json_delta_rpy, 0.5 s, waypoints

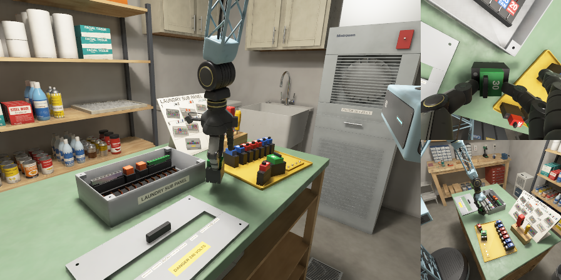R 601 -30 121, 4 -15 -99, 29 -94 15, 40, tips 0 -35 176, 30 95 176, 0 28 176, -30 94 176. Camera 252 626 424, 47 -82 -31, -86 -50 1

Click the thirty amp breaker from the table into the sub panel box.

{"arm": {"position": {"x": 57.9, "y": 61.4, "z": 59.6}, "rotation": {"roll": 1.1, "pitch": 1.0, "yaw": 15.3}, "grip": 0.16, "thumb": {"thumb_x": 0.0, "thumb_y": 36.0, "thumb_z": -15.1}, "index": {"index_x": 0.0, "index_y": -0.5, "index_z": 0.3}, "middle": {"middle_x": 0.0, "middle_y": -45.1, "middle_z": -21.0}, "ring": {"ring_x": 0.0, "ring_y": 0.1, "ring_z": -0.1}}}
